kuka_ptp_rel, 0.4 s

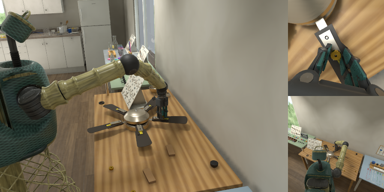R joints 110 17 33 72 -48 -53 -63, 913 -175 858, 0 0 -100, 100 7 0, 35. Torso joints 663. Base. Camera -87 -1488 1708, 50 78 -39, 83 -55 -4

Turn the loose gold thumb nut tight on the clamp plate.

PTP_REL {A1 -0.29, A2 0.41, A3 0.75, A4 0.00, A5 -0.91, A6 -0.43, A7 -6.40}
GRIP(14.1)
